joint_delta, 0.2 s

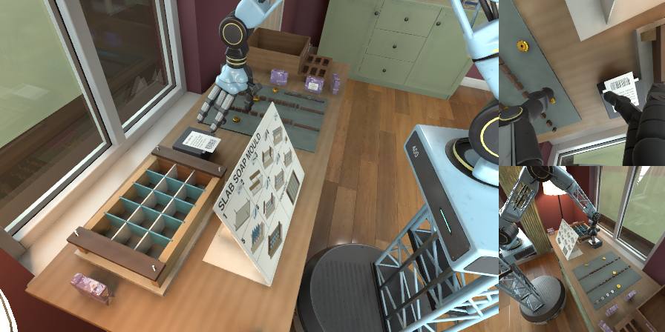R joints 40 41 19 103 -21 39 -60, 664 -290 163, 1 -1 -100, 63 78 0, 92, tips 0 -64 176, 30 121 161, 0 51 178, -30 124 157. Torso joints 604. Base. Camera 549 500 726, 4 -70 -72, -99 -12 6

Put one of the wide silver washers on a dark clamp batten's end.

R532502479497519495517481t500509500i500504496m500488490r500501500 B500500500
